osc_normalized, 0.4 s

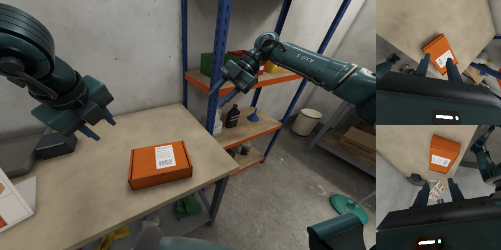R 508 -220 1158, 1 67 -74, -87 -35 -33, 46. L 421 128 1155, 42 -2 -91, 66 -69 31, 40. Base. Camera 114 -20 1361, 78 -19 -60, -24 -97 0

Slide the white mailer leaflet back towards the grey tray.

[0.000, 0.000, 0.212, 0.000, 0.000, 0.000, 0.17, 0.000, 0.000, 0.211, 0.000, 0.000, 0.000, 0.26, 0.000, 0.000, 0.000]
